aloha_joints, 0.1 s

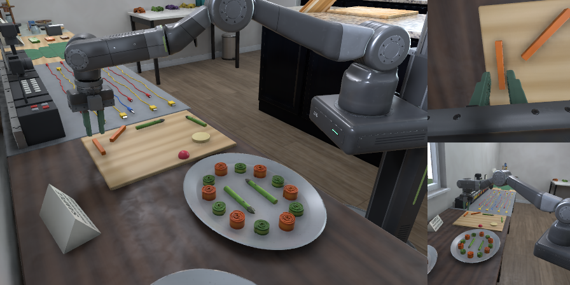R joints -2 82 15 0 79 66, 854 -35 72, 9 0 -100, -90 -44 -8, 24. Torso joints 452. Camera 631 793 461, -12 -87 -49, -99 15 -2
[-0.039, 1.423, 0.257, -0.003, 1.373, 1.157, 0.22, 0.452]

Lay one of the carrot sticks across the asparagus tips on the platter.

[-0.040, 1.432, 0.257, -0.004, 1.363, 1.158, 0.22, 0.452]
